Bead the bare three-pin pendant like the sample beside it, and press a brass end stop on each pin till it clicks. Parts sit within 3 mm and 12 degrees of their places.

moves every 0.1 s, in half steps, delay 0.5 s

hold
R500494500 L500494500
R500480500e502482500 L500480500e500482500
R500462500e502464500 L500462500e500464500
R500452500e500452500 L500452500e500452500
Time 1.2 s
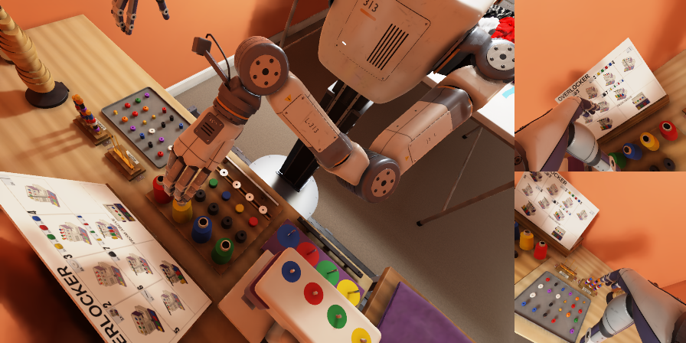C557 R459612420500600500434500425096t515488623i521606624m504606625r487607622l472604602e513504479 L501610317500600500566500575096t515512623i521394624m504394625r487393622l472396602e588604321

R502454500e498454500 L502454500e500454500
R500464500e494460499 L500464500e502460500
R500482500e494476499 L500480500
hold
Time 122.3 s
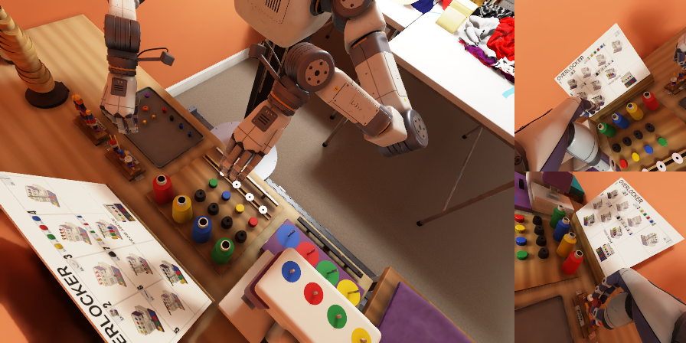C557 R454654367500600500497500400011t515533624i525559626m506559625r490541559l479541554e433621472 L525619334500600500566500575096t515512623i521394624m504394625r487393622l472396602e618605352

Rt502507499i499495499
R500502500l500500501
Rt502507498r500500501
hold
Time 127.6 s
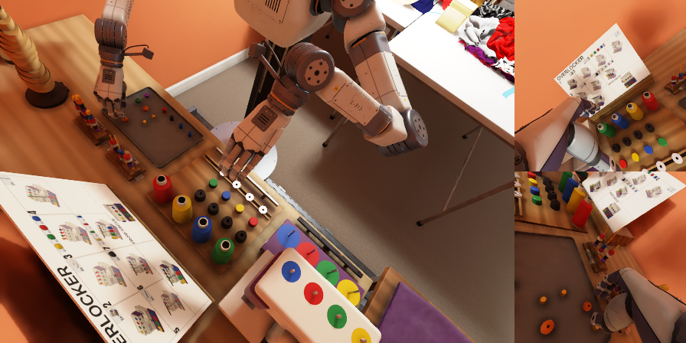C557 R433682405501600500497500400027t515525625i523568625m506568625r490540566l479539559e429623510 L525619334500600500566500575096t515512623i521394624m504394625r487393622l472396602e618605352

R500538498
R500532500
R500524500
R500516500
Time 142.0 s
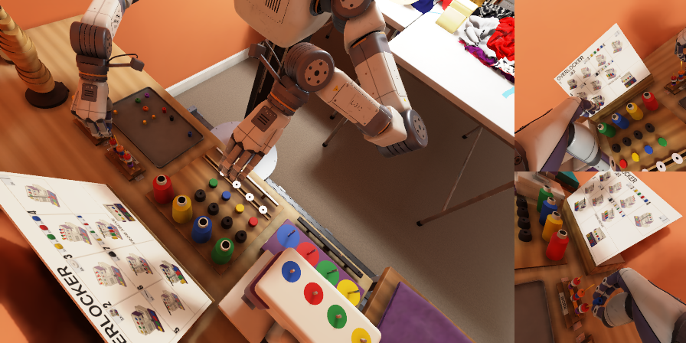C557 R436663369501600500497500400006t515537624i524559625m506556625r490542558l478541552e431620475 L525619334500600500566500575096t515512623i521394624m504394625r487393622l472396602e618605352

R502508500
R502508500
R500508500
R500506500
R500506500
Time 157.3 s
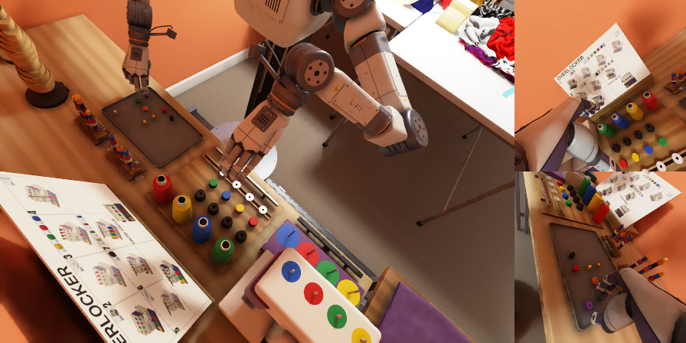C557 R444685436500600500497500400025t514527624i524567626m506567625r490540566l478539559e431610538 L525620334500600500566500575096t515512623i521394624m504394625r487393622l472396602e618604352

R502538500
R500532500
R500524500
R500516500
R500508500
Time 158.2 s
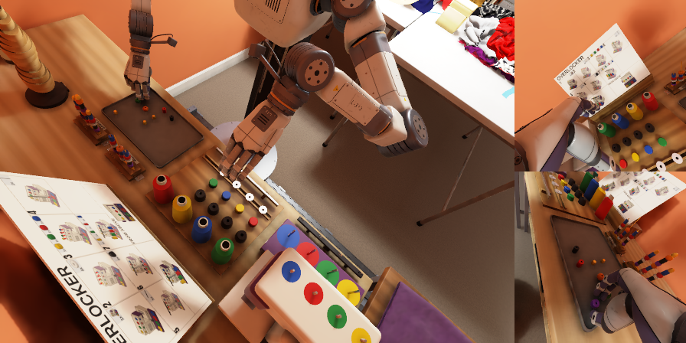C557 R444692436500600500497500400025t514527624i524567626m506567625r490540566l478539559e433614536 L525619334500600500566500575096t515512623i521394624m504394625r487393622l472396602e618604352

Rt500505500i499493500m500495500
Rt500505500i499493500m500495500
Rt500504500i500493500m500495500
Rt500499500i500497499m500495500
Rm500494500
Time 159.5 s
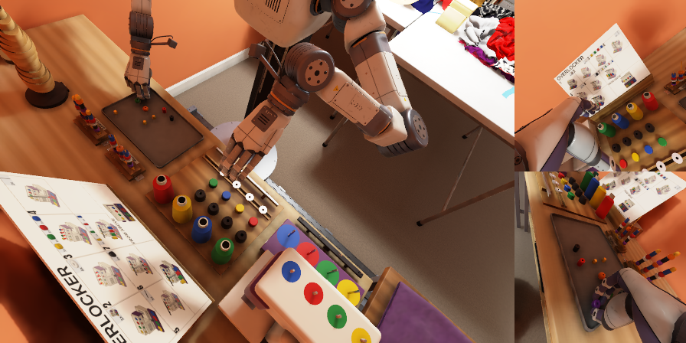C557 R444693436500600500497500400010t514532625i524557626m506557625r490540566l478539559e433614536 L525619334500600500566500575096t515512623i521394624m504394625r487393622l472396602e618604352

R501430496r500501498l500501498
R504418474
R506424442r500501498
R510436411i499494498e482530427
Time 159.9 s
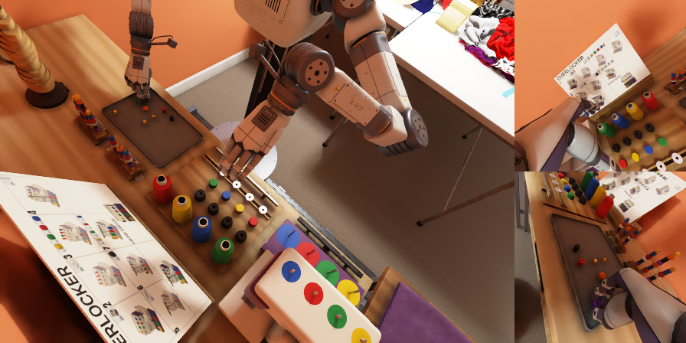C557 R444693436500600500497500400009t514533625i524556626m506557625r490540562l479539556e433614536 L525619334500600500566500575096t515512623i521394624m504394625r487393622l472396602e618604352

R510448396t502508498r500501499e483538407
R511454392
R513458393l500501499
R513456391t502509498
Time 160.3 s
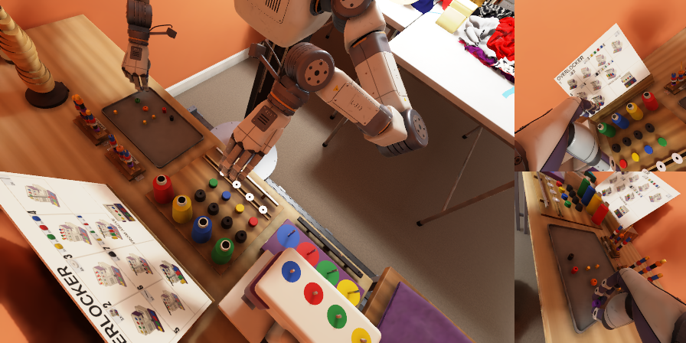C557 R444681435500600500497500400008t514533624i524556626m506556625r490541559l478541554e431610537 L525619334500600500566500575096t515512623i521394624m504394625r487393622l472396602e618604352

R513456391r500501499
R513456391
R513456393
R509458392
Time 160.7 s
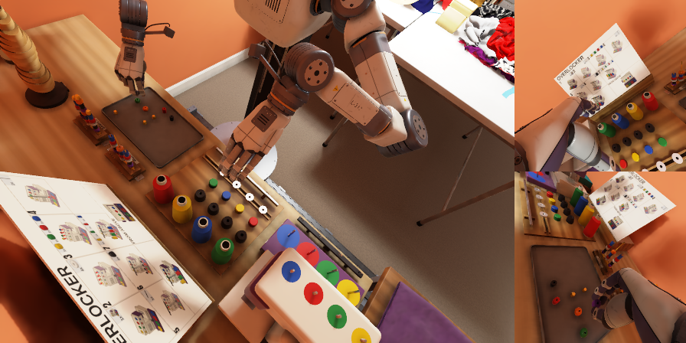C557 R446670416501600500497500400008t514533624i525556626m506556625r490542558l478541553e428616521 L525620334500600500566500575096t515512623i521394624m504394625r487393622l472396602e618605352

R505458390
R488468395
R468484409
R457500433
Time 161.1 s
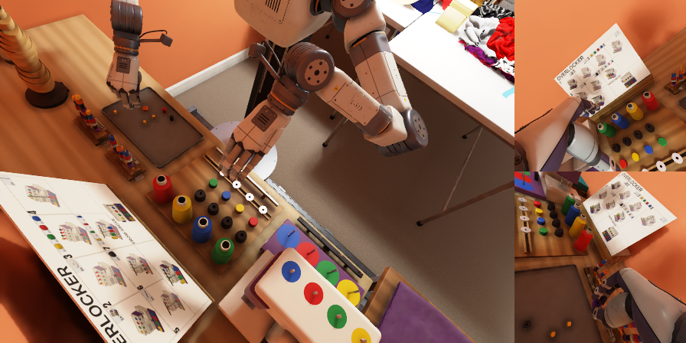C557 R448662397501600500497500400008t514533625i525556626m506556625r490542558l478542552e427621498 L525619334500600500566500575096t515512623i521394624m504394625r487393622l472396602e618604352

R467512461
R482516483
hold
hold
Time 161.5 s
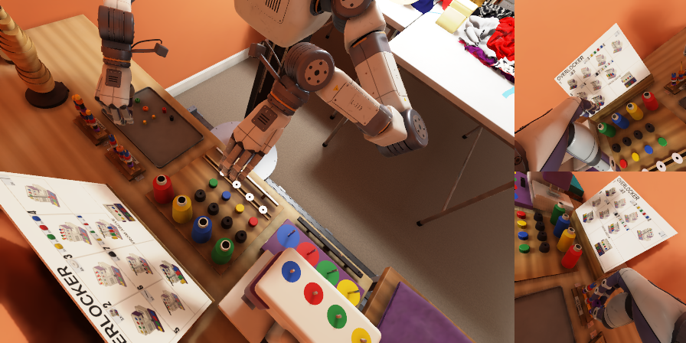C557 R449654373501600500497500400008t514533625i525556626m506556625r490543557l478542552e430619476 L525619334500600500566500575096t515512623i521394624m504394625r487393622l472396602e618604352

hold
Rt503508498
R500502500
R500504500
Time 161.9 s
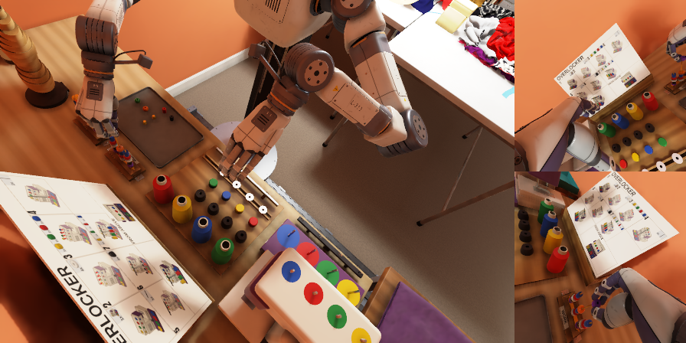C557 R443655363501600500497500400008t514533625i525556626m506556625r490543557l478542552e432618469 L525620334500600500566500575096t515512623i521394624m504394625r487393622l472396602e618605352

R500506498
R500508498
R500508500
R500508500
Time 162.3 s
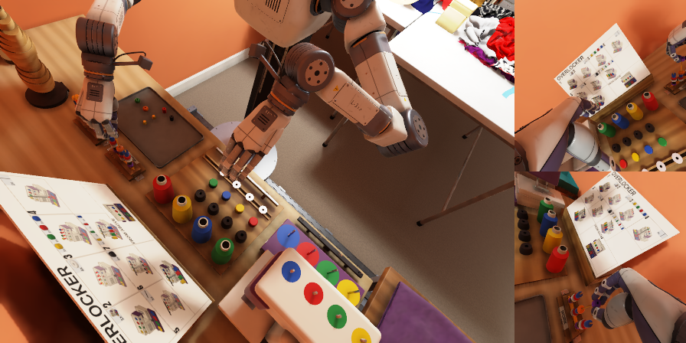C557 R443655363500600500497500400008t514533625i525556626m506556625r490543557l478542552e433618469 L525619334500600500566500575096t515512623i521394624m504394625r487393622l472396602e618604352

R500506500
R500506500
R500508500
R500508500
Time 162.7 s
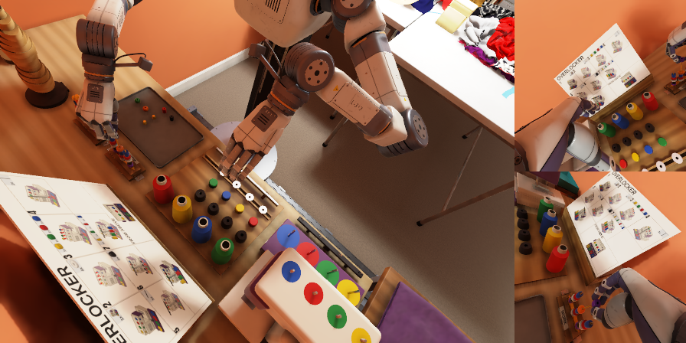C557 R443656363500600500497500400008t515533625i525556626m506556625r490543557l478542552e433618469 L525619334500600500566500575096t515512623i521394624m504394625r487393622l472396602e618604352

R500508500
Ri498493498m500498500
hold
hold
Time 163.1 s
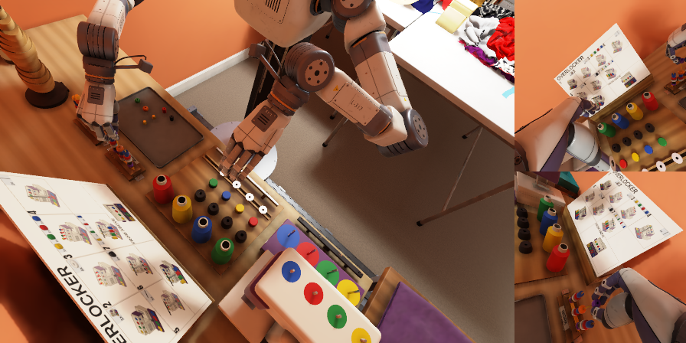C557 R443658363500600500497500400008t515533625i525556626m506556625r490543557l478542552e433619469 L525619334500600500566500575096t515512623i521394624m504394625r487393622l472396602e618604352

hold
R500510502
R500522502
R500540502
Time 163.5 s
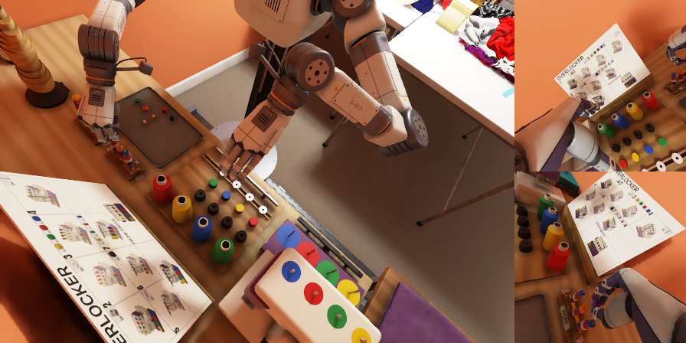C557 R443659363500600500497500400008t515533625i525557626m506556625r490543557l478542552e433619469 L525619334500600500566500575096t515512623i521394624m504394625r487393622l472396602e618604352

R500546500e506512503
R500544500
R500532500m500499499
R500518500
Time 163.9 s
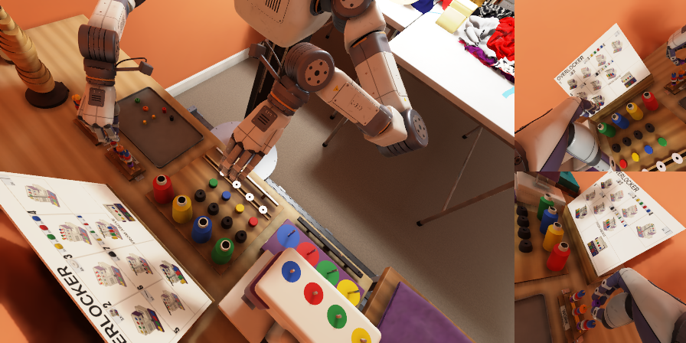C557 R443659363500600500497500400008t515533625i524556627m506556626r490543557l478542552e434620469 L525619334500600500566500575096t515512623i521394624m504394625r487393622l472396602e618604352

Rt503507498r500500501
Ri498494498r500499501l501499501
hold
Rm500499500r500499501
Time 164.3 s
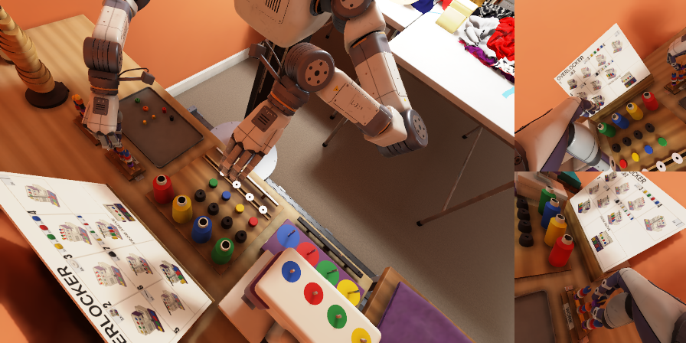C557 R443667363500600500497500400008t515533625i524556627m506556626r490543557l478542552e435622469 L525620334500600500566500575096t515512623i521394624m504394625r487393622l472396602e618605352

Rt501503499i500497499
R500498500t499500500i500499500m500500499r500501500l500501499
Rt500498500i500502500m500502500r500501499
Rt500496500i500504500m500505500
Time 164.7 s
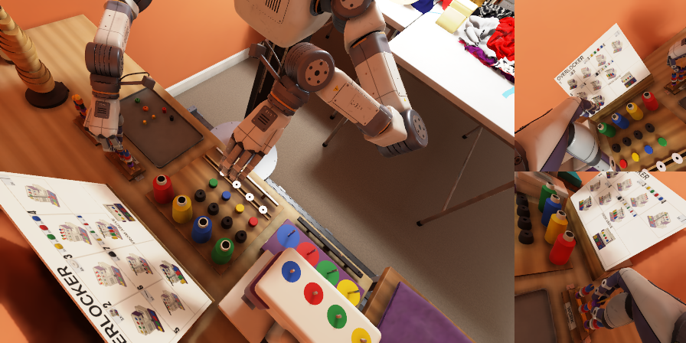C557 R443670363500600500497500400008t515533625i524557627m506557625r490542558l478541553e435623470 L525619334500600500566500575096t515512623i521394624m504394625r487393622l472396602e618605352

Rt500493500i500511499m500509500r500499502l500499502
Rt500496500i499509499m500507500r500499505l500498504
Rt500499500i499504499l500500503
Rr500499505l500500503
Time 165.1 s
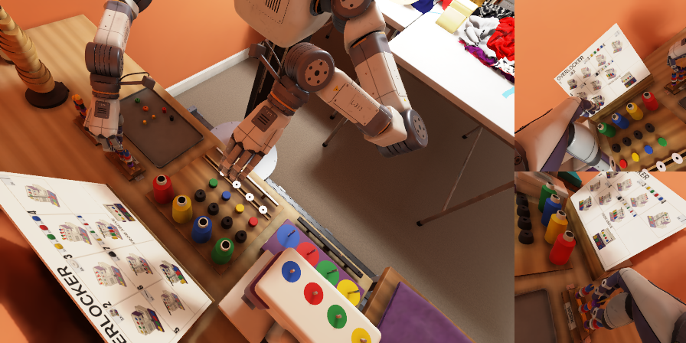C557 R443670363500600500497500400010t515532625i525557627m506557625r490542559l479541553e435623470 L525619334500600500566500575096t515512623i521394624m504394625r487393622l472396602e618605352

R500492500t500501500
R500480500i500499500
R500454500l501499502
R500426500
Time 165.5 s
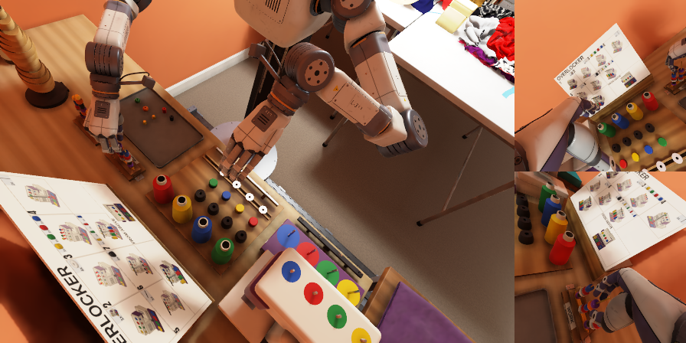C557 R443670363500600500497500400022t515527625i524565626m506564625r491541559l478541554e435623470 L525619334500600500566500575096t515512623i521394624m504394625r487393622l472396602e618605352

R514418516
R538434546
R556468574
R560506591
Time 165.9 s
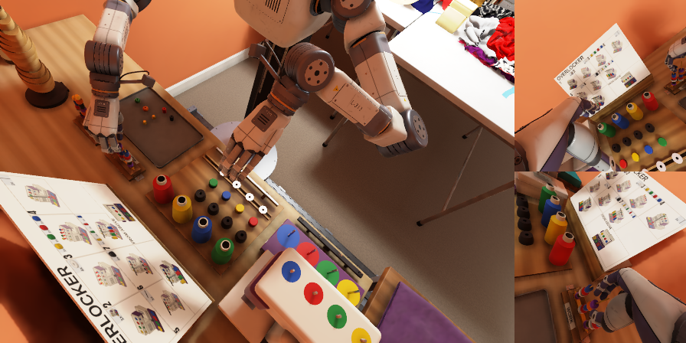C557 R443668363500600500497500400023t515528625i524566626m506566625r491540565l478540557e435622469 L525619334500600500566500575096t515512623i521394624m504394625r487393622l472396602e618605352

R555534598e491524582
R549550600e494522586
R547552599
R547554599
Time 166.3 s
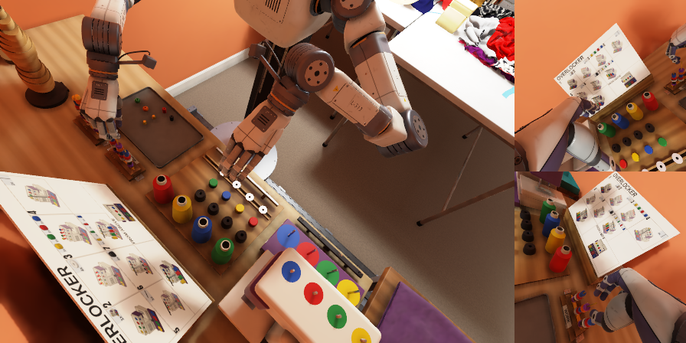C557 R446654367500600500497500400023t515528625i524566626m506566625r491540566l479539559e432619471 L525620334500600500566500575096t515512623i521394624m504394625r487393622l472396602e618605352

R547554599
R547556601
R539564584
R528580560
